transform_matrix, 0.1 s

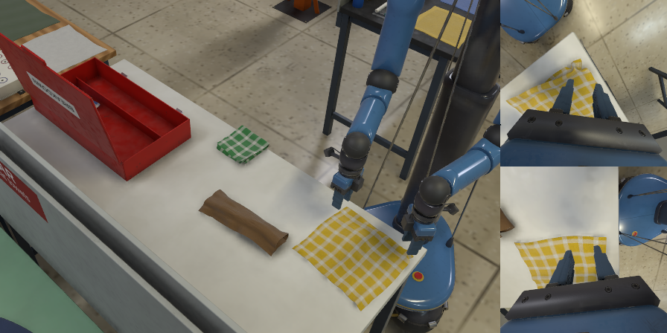R 484 -76 83, 6 0 -100, -100 0 -6, 39. L 483 163 84, 6 -1 -100, 68 73 4, 38. Base. Camera 1457 400 1305, -52 -46 -72, -68 74 3
right matrix: 0.005 -0.998 0.056 0.484 -1.000 -0.005 -0.001 -0.076 0.001 -0.056 -0.998 0.083; gripper: 0.039
left matrix: -0.728 0.683 0.058 0.483 0.684 0.730 -0.006 0.163 -0.046 0.035 -0.998 0.084; gripper: 0.038
base: 0.000 0.000 0.000

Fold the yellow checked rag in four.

right matrix: 0.005 -0.999 0.047 0.494 -1.000 -0.005 0.000 -0.076 0.000 -0.047 -0.999 0.085
left matrix: -0.626 0.778 0.050 0.493 0.779 0.627 -0.003 0.165 -0.034 0.037 -0.999 0.086; gripper: 0.041
